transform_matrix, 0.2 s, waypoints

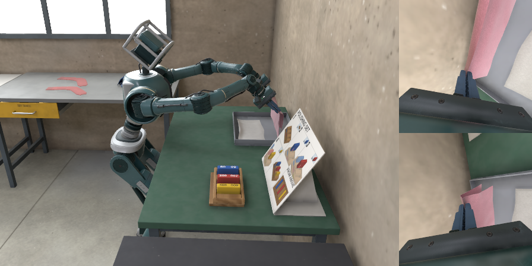R 708 -129 184, 73 -2 -69, -69 0 -73, 2. L 710 106 179, 73 1 -69, -69 1 -73, 3. Base. Camera 415 -1799 830, -5 90 -42, 100 6 -1
right matrix: -0.012 -0.688 0.726 0.708 -1.000 0.000 -0.017 -0.129 0.012 -0.726 -0.688 0.184; gripper: 0.002
left matrix: -0.005 -0.689 0.725 0.710 -1.000 0.014 0.007 0.106 -0.015 -0.725 -0.689 0.179; gripper: 0.003
base: 0.000 0.000 0.000

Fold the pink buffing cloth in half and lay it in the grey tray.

right matrix: -0.005 -0.594 0.804 0.788 -1.000 -0.009 -0.013 -0.099 0.015 -0.804 -0.594 0.176; gripper: 0.000
left matrix: -0.003 -0.602 0.799 0.787 -1.000 0.012 0.005 0.136 -0.012 -0.799 -0.602 0.170; gripper: 0.006
